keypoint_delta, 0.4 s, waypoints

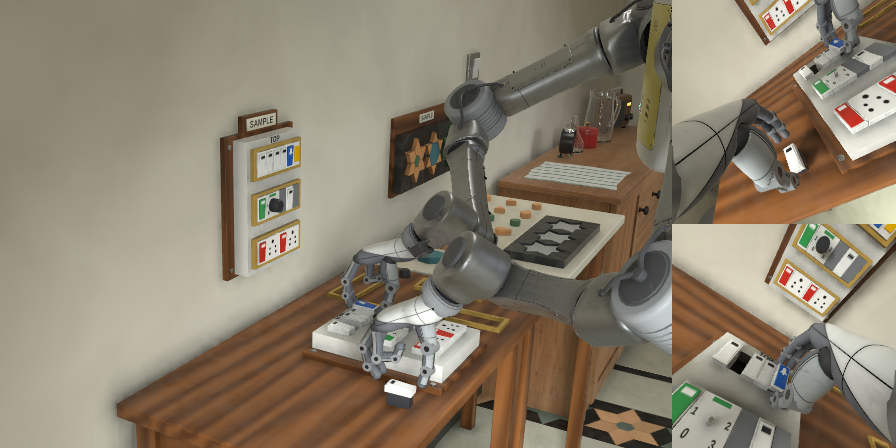R 68 584 1411, -17 99 1, -85 -15 51, 43, tips 14 20 134, 26 79 136, 7 80 135, -11 46 60. L 113 592 1156, 0 100 0, 90 0 -44, 57, tips 12 -13 134, 25 -86 136, 7 -87 136, -11 -43 71. Camera 647, 1 29 96, 100 -2 0

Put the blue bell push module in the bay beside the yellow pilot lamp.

R498489500517503493489499511t499491500i500510500m500510500r500498506 L501518500487500507511500495t501494500i500508500m500508500r500500500
